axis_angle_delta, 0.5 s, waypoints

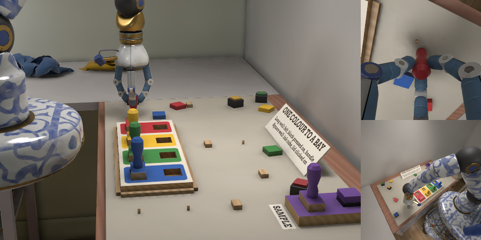R 348 344 69, 1 0 -100, 12 99 0, 20, tips 0 -17 146, 16 9 146, -15 9 147. Base. Camera 296 -1082 507, 12 94 -33, 99 -12 0

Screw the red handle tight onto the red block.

position: 0.0 -0.2 3.3; rotation: 0.72 0.69 -0.11 0.6; gripper: 0.5; thumb: 0.0 0.8 -0.3; index: -0.9 -0.5 -0.4; middle: 1.0 -0.6 -0.5
base: 0.0 0.0 0.0
